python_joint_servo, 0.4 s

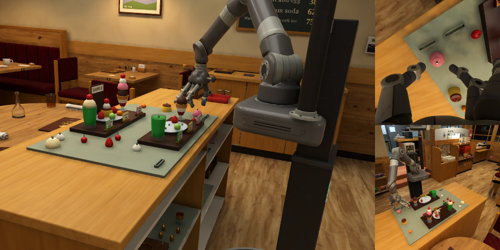R joints 50 41 18 95 -30 54 -110, 528 -354 82, 0 -1 -100, 34 94 0, 57, tips 0 -41 176, 30 124 157, 0 39 178, -30 125 157. Torso joints 785. Base. Camera -162 1117 444, 43 -86 -29, -88 -47 7
arm.servo_j([0.876, 0.709, 0.311, 1.657, -0.531, 0.949, -1.922])
arm.gripper.move(0.057)
arm.move_thumb(0.000, -0.041, 0.176)
arm.move_index(0.030, 0.124, 0.157)
arm.move_middle(0.000, 0.039, 0.178)
arm.move_ring(-0.030, 0.125, 0.157)
torso.move(0.785)
base.move(0.000, 0.000, 0.000)

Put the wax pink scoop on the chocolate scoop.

arm.servo_j([0.864, 0.767, 0.297, 1.655, -0.536, 0.893, -1.899])
arm.gripper.move(0.058)
arm.move_middle(0.000, 0.040, 0.178)
